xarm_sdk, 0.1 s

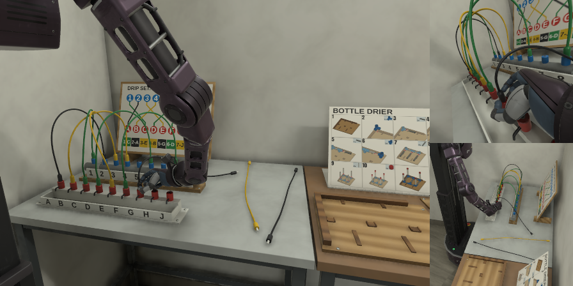R 336 -36 67, -52 69 -50, 78 63 5, 12, tips 15 22 90, 14 57 92, 5 37 62, -8 34 55, -18 33 50. Base. Camera -296 -534 420, 90 35 -27, 36 -93 -1
arm.set_servo_cartesian([335.8, -36.2, 67.4, 174.2, -59.6, 133.8])
arm.set_gripper_position(126)
arm.move_thumb(14.7, 22.2, 90.4)
arm.move_index(14.3, 56.8, 91.8)
arm.move_middle(5.3, 36.6, 62.4)
arm.move_ring(-8.2, 34.1, 55.1)
arm.move_little(-17.7, 32.7, 49.8)
base.move(0.0, 0.0, 0.0)

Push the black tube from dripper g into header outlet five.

arm.set_servo_cartesian([339.3, -60.0, 83.9, 174.5, -59.4, 133.6])
arm.set_gripper_position(130)
arm.move_index(14.3, 56.7, 91.8)
arm.move_middle(5.3, 36.7, 62.6)
arm.move_ring(-8.2, 33.8, 54.6)
arm.move_little(-17.7, 32.9, 49.2)
base.move(0.1, 0.0, 0.0)
